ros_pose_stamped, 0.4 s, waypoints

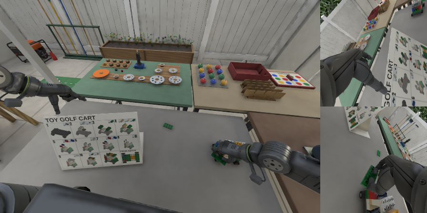R 342 -217 904, -1 0 -100, 54 84 -1, 7, tips 14 25 90, 15 51 92, 6 36 57, -8 34 51, -18 34 46. L 372 420 1093, 1 1 -100, -82 57 0, 61, tips 12 11 103, 13 -89 104, 5 -36 63, -8 -34 55, -18 -33 50. Base. Head 10 48. Camera 129 14 1432, 66 12 -74, 17 -98 0
right_pose: {position: {x: 0.3424, y: -0.2169, z: 0.9044}, orientation: {x: -0.284, y: -0.959, z: 0.004, w: 0.003}}
right_gripper: {position: 0.0067}
right_thumb: {thumb_x: 0.0144, thumb_y: 0.0245, thumb_z: 0.0903}
right_index: {index_x: 0.0149, index_y: 0.0515, index_z: 0.0917}
right_middle: {middle_x: 0.0055, middle_y: 0.0363, middle_z: 0.0574}
right_ring: {ring_x: -0.0081, ring_y: 0.0344, ring_z: 0.0507}
right_little: {little_x: -0.0183, little_y: 0.0337, little_z: 0.0459}
left_pose: {position: {x: 0.3720, y: 0.4198, z: 1.0930}, orientation: {x: -0.462, y: 0.887, z: 0.001, w: 0.004}}
left_gripper: {position: 0.0609}
left_thumb: {thumb_x: 0.0124, thumb_y: 0.0107, thumb_z: 0.1032}
left_index: {index_x: 0.0131, index_y: -0.0891, index_z: 0.1038}
left_middle: {middle_x: 0.0049, middle_y: -0.0364, middle_z: 0.0626}
left_ring: {ring_x: -0.0082, ring_y: -0.0339, ring_z: 0.0554}
left_little: {little_x: -0.0182, little_y: -0.0326, little_z: 0.0499}
base: {forward: 0.0000, left: 0.0000, turn_left: 0.000}
head: {pan: 0.174, tilt: 0.839}

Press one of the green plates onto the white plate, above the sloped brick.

right_pose: {position: {x: 0.3712, y: -0.2751, z: 0.9360}, orientation: {x: -0.477, y: -0.879, z: 0.001, w: 0.002}}
right_gripper: {position: 0.0040}
right_thumb: {thumb_x: 0.0144, thumb_y: 0.0253, thumb_z: 0.0901}
right_index: {index_x: 0.0149, index_y: 0.0491, index_z: 0.0906}
right_middle: {middle_x: 0.0055, middle_y: 0.0363, middle_z: 0.0581}
right_ring: {ring_x: -0.0082, ring_y: 0.0347, ring_z: 0.0515}
right_little: {little_x: -0.0181, little_y: 0.0337, little_z: 0.0459}
left_pose: {position: {x: 0.3719, y: 0.4198, z: 1.0930}, orientation: {x: -0.462, y: 0.887, z: 0.001, w: 0.004}}
left_gripper: {position: 0.0604}
left_thumb: {thumb_x: 0.0125, thumb_y: 0.0108, thumb_z: 0.1033}
left_index: {index_x: 0.0136, index_y: -0.0882, index_z: 0.1043}
left_middle: {middle_x: 0.0052, middle_y: -0.0365, middle_z: 0.0630}
left_little: {little_x: -0.0172, little_y: -0.0329, little_z: 0.0496}
